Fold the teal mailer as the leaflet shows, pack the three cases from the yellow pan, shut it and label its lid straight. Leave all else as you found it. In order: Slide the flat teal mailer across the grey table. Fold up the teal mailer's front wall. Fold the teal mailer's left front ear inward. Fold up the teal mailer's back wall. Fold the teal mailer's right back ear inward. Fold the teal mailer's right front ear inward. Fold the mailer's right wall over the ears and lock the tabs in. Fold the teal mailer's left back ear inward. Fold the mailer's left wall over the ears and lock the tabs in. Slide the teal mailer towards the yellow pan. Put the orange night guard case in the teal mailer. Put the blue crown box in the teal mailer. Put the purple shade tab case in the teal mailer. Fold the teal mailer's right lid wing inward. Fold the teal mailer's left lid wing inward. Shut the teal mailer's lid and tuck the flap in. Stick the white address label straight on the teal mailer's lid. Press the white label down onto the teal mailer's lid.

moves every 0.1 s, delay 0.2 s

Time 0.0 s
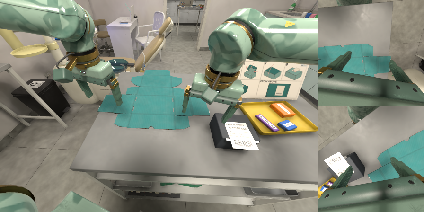C546 R533572313500600501406500533110e593512272 L451569325499600500406499533110e389498291 E520546

hold
R500500499 B499502501
B496506504
L499499499 B492512508
B489518512
R498498499 B485524516
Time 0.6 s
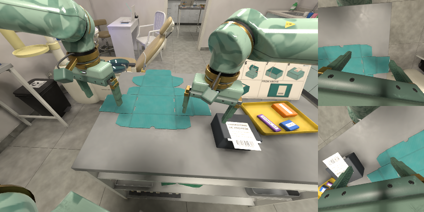C546 R532572313500600500406500533110e592512272 L450569325499600500406499533110e389498291 E520546

B482529519
B479533521
B477536523
B475538525
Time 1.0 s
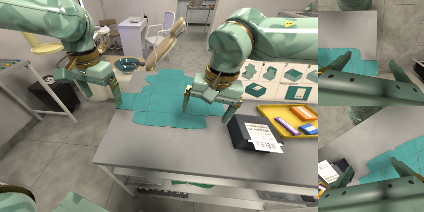C546 R532572313500600500406500533110e592512272 L451569325499600500406499533110e389498291 E520546

B474540527
B473541527
B473541527
B474539526
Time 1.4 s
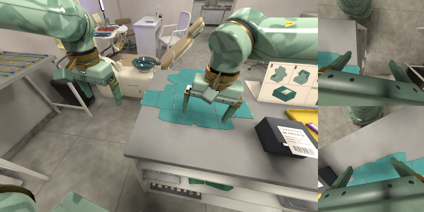C546 R532572313500600500406500533110e592512272 L451569325499600500406499533110e389498291 E520546

B476537525
B477535524
B480532521
B483527518
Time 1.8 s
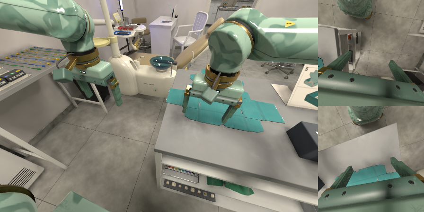C546 R533572313500600500406500533110e593512272 L451569325499600500406500533110e389498291 E520546

B486522515
B490517511
B494511507
hold
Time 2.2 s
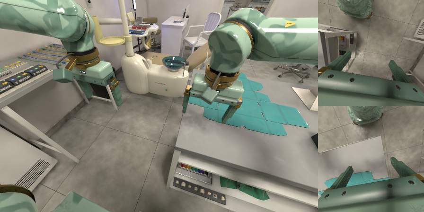C546 R533572313501600501406500533110e593512272 L451569325499600500406500533110e389498292 E520546

hold
hold
hold
hold
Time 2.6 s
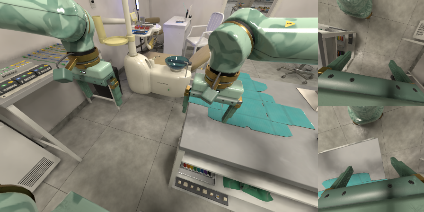C546 R532572313500600501406500533110e592512272 L451569325499600500406499533110e389498291 E520546

hold
hold
E499500
E484498
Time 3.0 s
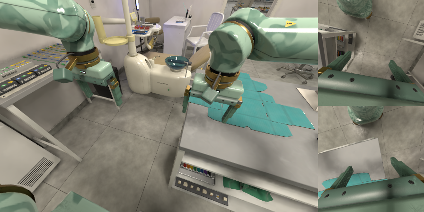C546 R533572313500600501406500533110e592512272 L451569325499600500406499533110e389498291 E520546

E458494
E433491
E425490
E441492
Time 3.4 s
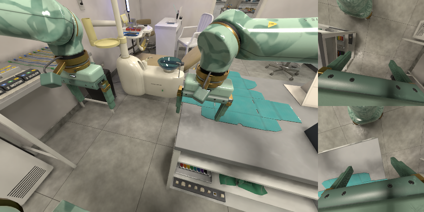C545 R521572317500600501402500520110e586513284 L438569318499600500402499520110e382498276 E512545

hold
hold
hold
hold
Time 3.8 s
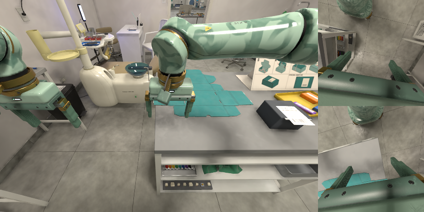C543 R504573319500600501400500500110e574513301 L423570304499600499400499500110e376499251 E500543

hold
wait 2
R500496499 L500496499e510481495
R500490499e499486495 L500490499e526455490
R501485498e498479492 L501485499501500500500e532447490
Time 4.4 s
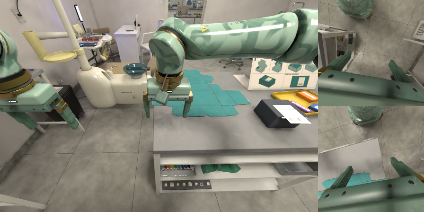C543 R504573319500600500400500499110e574513301 L422570303500600499400500499110e378496250 E500543

R501486499e498481493 L500486499e527458494
Re498490497 L499494500e518475498
R499500501 L499500501
hold
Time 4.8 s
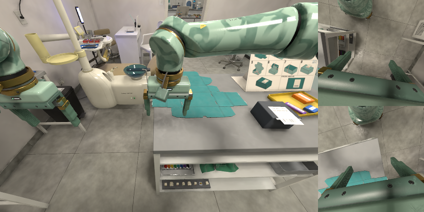C543 R503573322500600501400500499110e573511301 L422570306500600500400500499110e388484250 E500543

hold
hold
hold
R500500502500502501500
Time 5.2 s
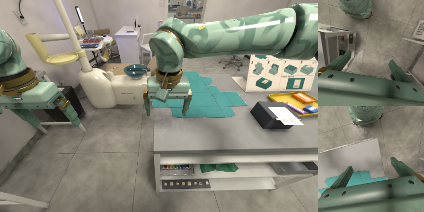C543 R503573322500600501400500499110e573511301 L422570306500600500400500499110e389483250 E500543

R499499506501506503500
R498497512502513505500e507511503
R499495520502521508500e512517503
R502495528502528512500e517521503
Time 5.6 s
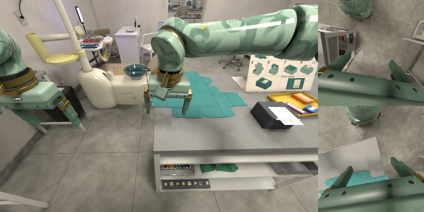C543 R503572325496600502401496509110e574513302 L422570306500600500400500499110e389483250 E500543

R507494536502535514500e522527502
R514495543501542516500e524532501
R524497549499548517500e525534499
R536500554497554518500e528536495
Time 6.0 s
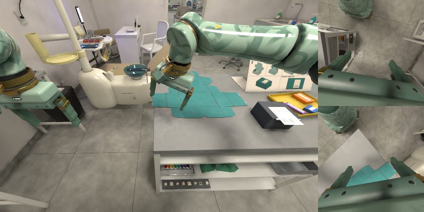C543 R505570340479597510421477556110e582524303 L422570306500600500400500499110e389483250 E500543

R549505555496558519500e529538492
R562510552495559518500e529537488
R574515547494560517500e529535485
R581519540494559516500e527532483
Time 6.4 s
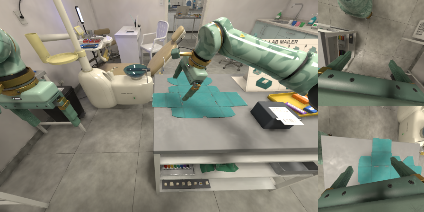C543 R526572363468591527497471596110e594540300 L422570306500600500400500499110e389483250 E500543

R584522531494556515500e525529481
R584522522495552513500e523525480
R579522513496546510500e520520481
R570520506497539508500e517516482
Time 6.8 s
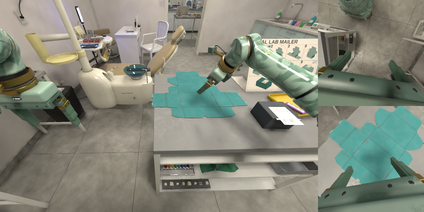C543 R561581378477588542575488566110e605552292 L422570306500600500400500499110e389483249 E500543

R556515501498530506500e513511486
R540510499499522504500e509508489
R523505499500513502500
hold
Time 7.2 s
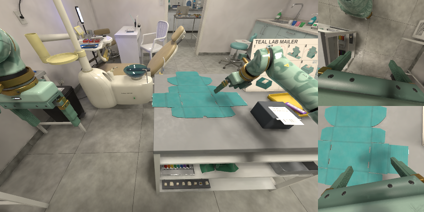C543 R586588380489588546597500524110e611557286 L422570306500600500400500499110e389483249 E500543

hold
hold
hold
hold
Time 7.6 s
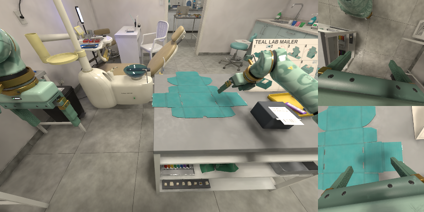C543 R588589380490588547598500520110e611558285 L422570306500600500400500499110e389483249 E500543

R499499499
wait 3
L499499501
L498500502501501500500
L496500504503502501500
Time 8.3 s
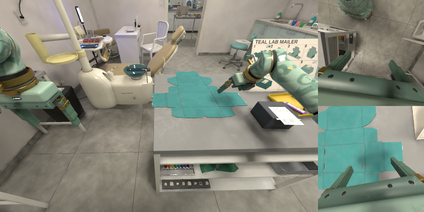C543 R588589380490588547598500520110e611558285 L422570306500600500400500499110e389483250 E500543

L493500506505503501500
L491500509507505501500e494503494
L489500512508506501500e493504494
L486500514509508501500e491506493
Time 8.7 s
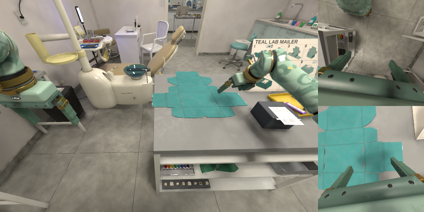C543 R588589380490588547598500520110e611558285 L420570308499600505400499503110e387485248 E500543

L485500516511509501500e489508491
L484500517513510502500e488509490
L484499518514512503500e487511490
L484498520515514504500e485513489
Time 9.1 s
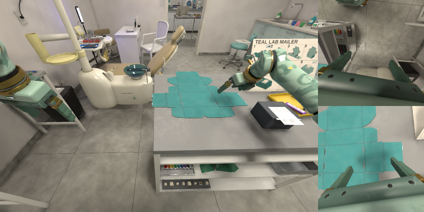C543 R588589380490588547598500520110e611558285 L414570315499598520401496515110e382488244 E500543

L484497521516515505500e485516489
L485496522517516506500e485517489
L487496522519518507500e484519489
L490495522520520508500e483521488
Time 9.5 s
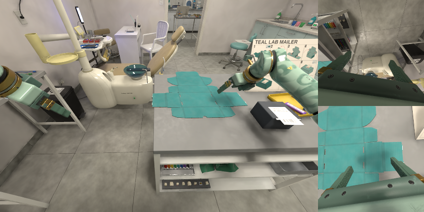C543 R588589380490588547598500520110e612558285 L407570324500591541407484534110e376495240 E500543

L494493520520521509500e484524489
L498493520521522511500e484527490
L502492519522523512500e485529491
L507491517523524513500e485532492
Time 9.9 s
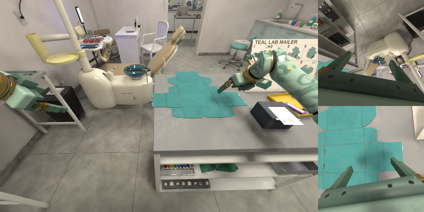C543 R588589380490588547598500520110e611558285 L403568333506576565424461552110e369505235 E500543

L512489515525524513500e486534493
L516487513526524513500e487536494
L518486512527522513500e488542497
L518485513528520511500e490545500
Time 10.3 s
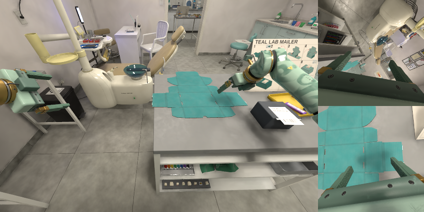C543 R588589380490588547598500520110e611558285 L407564341521552583455430555110e363519232 E500543

L519485514528518508500
L519487515527516506500
L521489517525515504500
L524494518523514502500
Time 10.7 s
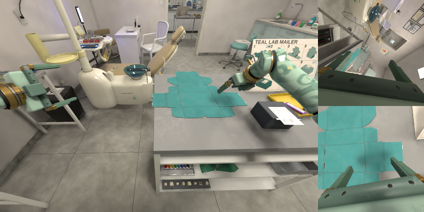C543 R588589380490588547598500520110e612558285 L416558347541521589481407531110e360539234 E500543

L531499520521515502500e513554531
L540505519518516503500e519550537
L551510517516517506500e525543542
L561514514514518509500e530537545
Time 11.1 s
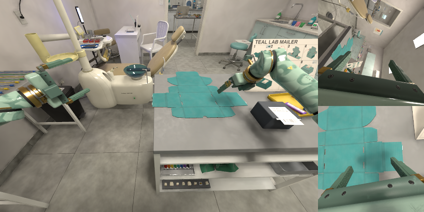C543 R588589380490588547598500520110e612558285 L428556355560494580489401501110e365562248 E500543

L570518510513520512500e535529547
L575521506511520514500e538521547
L578522503510520517500e541513547
L579524499509520519500e543506545
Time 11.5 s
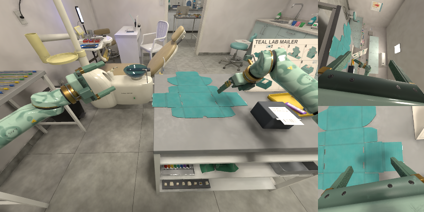C543 R588589380490588547598500520110e611558285 L452562361579489561499401484110e376573263 E500543

L577525496509519521500e544499543
L573525493509518524500e546493540
L567525492509517525500e546488536
L560524492510515526500e546484532
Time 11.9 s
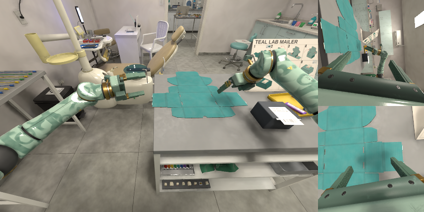C543 R588589380490588547598500520110e611558285 L491573360595510530521409465110e400576287 E500543

L553524493510513527500e546482528
L544521495510510526500e544480522
L537518496511509526500e542478518
L530514498512507524500e539478514
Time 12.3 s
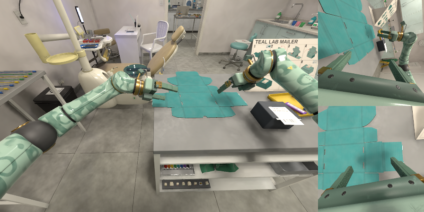C543 R588589380490588547598500520110e611558285 L516584357589544513543428446110e420568299 E500543

L524511501511505523500e537479511
L519507503511503522500e535479508
L515504504511502520500e532480505
L512500504511501518500e529482503
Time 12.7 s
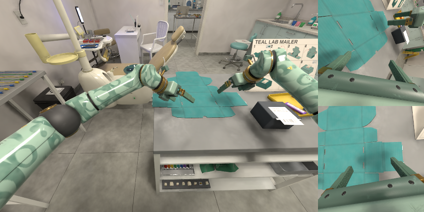C543 R588589380490588547598500520110e611558285 L529590357570570514558457431110e436559305 E500543

L509499504510500516500e525484501
L507497504509500513500e521486500
L506495504508500511500e518488499
L504496504507499508500e514491499
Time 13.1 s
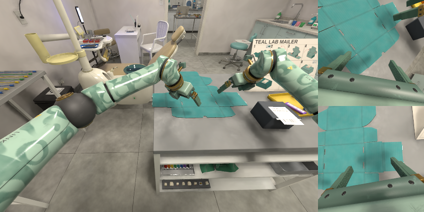C543 R588589380490588547598500520110e611558285 L534591360550583525565484425110e447552305 E500543

L503496503505499506500e510495498
L501496502503500504500e507496499
L501498500502500502500
hold
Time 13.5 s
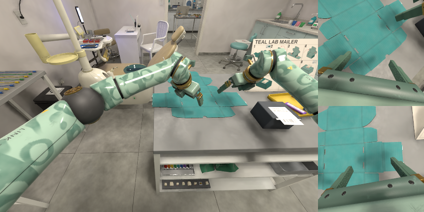C543 R588589380490588547598500520110e611558285 L536589361540586533566498425110e452549305 E500543

hold
hold
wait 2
L499499498
hold
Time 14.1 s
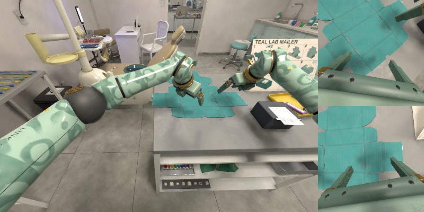C543 R588589380490588547598500520110e611558285 L536589361539586534566500425110e453549305 E500543

hold
hold
R500507499500500500467 L501507500500500500467
R501514499500500500460 L501515501500500500460
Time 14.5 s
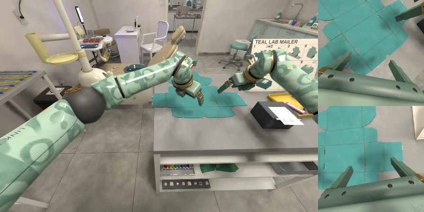C543 R588589380490588547598500520110e611558285 L536589361539586534566500425110e452549305 E500543

R501518499500500499460 L501519501500500500460
R501518500500500499460 L500519501500500500460
R501520499499499500460 L500520500500500500460
R501520499500499500467 L500520500500500501470
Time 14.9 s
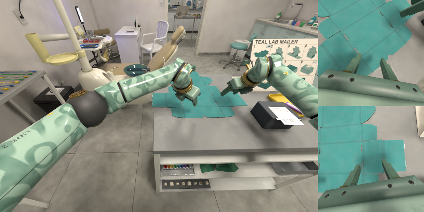C543 R588596380491588547598499520033e611561284 L536597362539586534566500425030e453553304 E500543

R501521499500500500500 L501521500
R501520499 L500520500
R501519499 L499519500
R500515499 L499515500
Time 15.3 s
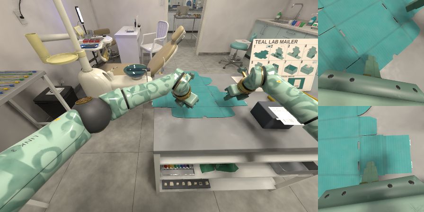C543 R589606380490588546598500521000e610565284 L536606362538586534566500425000e455558303 E500543

R500509499 L500509499
hold
hold
R497505498499499500500 L498503499
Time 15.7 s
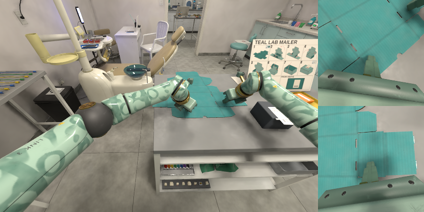C543 R589608380490588547598500521000e610567284 L536610362538586534566501425000e455560303 E500543

R494505498498498500500 L495504498
R489504496498497500500 L490504497
R486505494498496500500 L486504495
R482505491497494500500 L483505492498499502500
R480505487496492500500 L481505488497500503500
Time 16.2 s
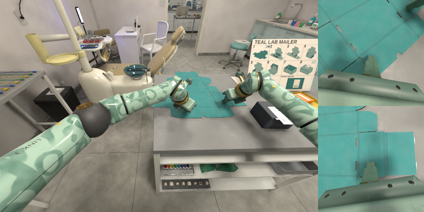C543 R586608379490588546597499524000e610567283 L534609361539585535566501425000e450561304 E500543

R477505483496489500500 L479505483496501503500
R475505479496488499500 L477505479496503504500
R473505474495486499500 L476505474496505505500
R472505469496484500500 L475505470495506505500
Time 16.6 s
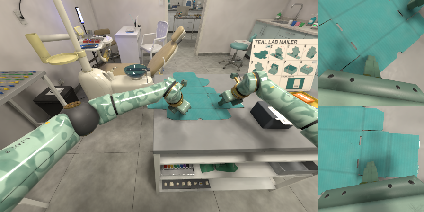C543 R579608374485590542593499536000e612566282 L527609356537587532565500424000e440561305 E500543

R471505465497483500500 L474505465495508505500
R471505461498482500500 L473504461497509504500
R471505459498482500500 L473504460498509503500
R472505458498483500500 L474504459498508502500
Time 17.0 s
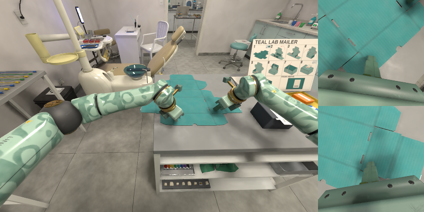C543 R568608361478591535583498556000e616566277 L516610342535591524557500418000e427560304 E500543

R474505459498485501500e507505487 L476504460498508501500e469506491
R477505462498488501500 L479504463499507501500
R481505468498491500500 L483504469499505501500
R485505474498494500500 L486504475498503501500
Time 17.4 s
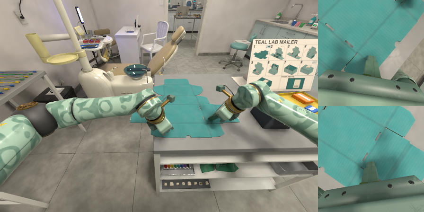C543 R557608344471591529568498573000e620567272 L506610326536591520547501412000e414561301 E500543

R491505485 L492504486498502501500
L497504493
hold
L499504498
